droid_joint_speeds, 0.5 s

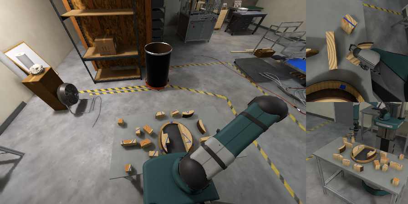R joints 64 55 124 1 72, 247 -297 88, 43 42 -80, -57 -56 -60, 0, tips 72 80 79, 23 52 77, 5 52 80. Torso joints 847. Base. Camera 17 163 976, 65 -8 -76, -12 -99 0

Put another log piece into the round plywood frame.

[-0.51, -0.18, 0.25, -0.07, -0.96, 1.00, 0.000, 0.000, 0.000, 0.000, 0.000, 0.000, 0.000, 0.000, 0.000, 0.000, 0.000, 0.000, 0.000]
